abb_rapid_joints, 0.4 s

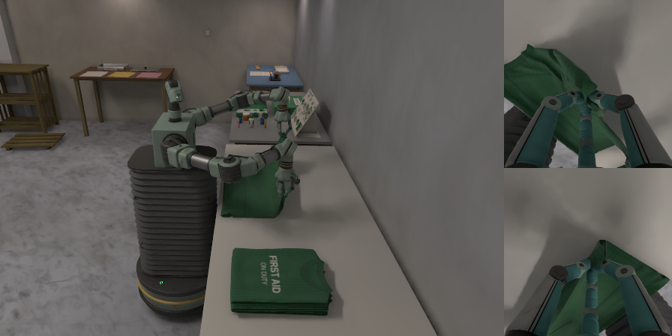R joints 95 43 -85 78 134 -121 -103, 575 -308 116, 0 0 -100, -100 0 0, 3, tips 0 -3 147, 6 11 146, -6 12 146. L joints 105 28 -85 69 141 -128 -92, 606 199 222, 9 0 -100, 100 0 9, 2, tips 0 9 146, 6 -7 145, -5 -7 145. Torso joints 261. Base. Camera 393 -1780 983, 2 90 -44, 100 -1 2
T_ROB_R: MoveAbsJ [95.0,42.8,-85.5,77.8,133.6,-121.4,-103.1], vmax, fine, tool0;
T_ROB_R: g_MoveTo 2.7;
T_ROB_R: Set_thumb [0.0,-3.0,147.1];
T_ROB_R: Set_index [5.6,10.5,145.5];
T_ROB_R: Set_middle [-6.2,11.6,145.6];
T_ROB_L: MoveAbsJ [105.4,27.7,-84.8,68.9,140.8,-128.1,-92.1], vmax, fine, tool0;
T_ROB_L: g_MoveTo 2.3;
T_ROB_L: Set_thumb [0.0,9.2,146.1];
T_ROB_L: Set_index [5.6,-7.4,144.7];
T_ROB_L: Set_middle [-5.4,-7.2,144.5];
Set_torso [260.5];
Set_base [0.0,0.0,0.0];

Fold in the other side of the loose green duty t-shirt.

T_ROB_R: MoveAbsJ [94.9,45.7,-85.5,84.5,132.5,-120.0,-100.3], vmax, fine, tool0;
T_ROB_R: g_MoveTo 0.0;
T_ROB_R: Set_thumb [0.0,18.7,132.9];
T_ROB_R: Set_index [1.2,0.3,141.1];
T_ROB_R: Set_middle [-0.9,0.1,141.2];
T_ROB_L: MoveAbsJ [105.3,32.6,-85.7,80.8,141.4,-125.6,-86.5], vmax, fine, tool0;
T_ROB_L: g_MoveTo 0.0;
T_ROB_L: Set_thumb [0.0,-5.9,137.5];
T_ROB_L: Set_index [0.4,0.0,141.0];
T_ROB_L: Set_middle [-0.3,-0.9,140.9];
